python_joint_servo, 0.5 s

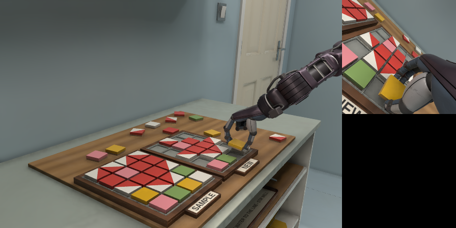R joints 101 44 -111 129 41 -70 91, 485 -87 59, 14 1 -99, 98 13 14, 35, tips 13 13 105, 20 62 105, 5 61 105, -9 35 47, -18 35 43. Torso joints 566. Base. Camera 101 652 360, 62 -74 -27, -76 -65 4
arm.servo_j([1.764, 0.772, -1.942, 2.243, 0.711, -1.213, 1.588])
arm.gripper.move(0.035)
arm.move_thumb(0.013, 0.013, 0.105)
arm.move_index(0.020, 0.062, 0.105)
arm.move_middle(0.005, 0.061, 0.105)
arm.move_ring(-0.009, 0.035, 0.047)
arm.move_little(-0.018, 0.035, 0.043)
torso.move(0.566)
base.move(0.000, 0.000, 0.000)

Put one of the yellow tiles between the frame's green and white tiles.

arm.servo_j([1.754, 0.704, -1.955, 2.233, 0.681, -1.260, 1.682])
arm.gripper.move(0.021)
arm.move_thumb(0.014, 0.027, 0.103)
arm.move_index(0.019, 0.055, 0.104)
arm.move_middle(0.005, 0.055, 0.103)
torso.move(0.567)
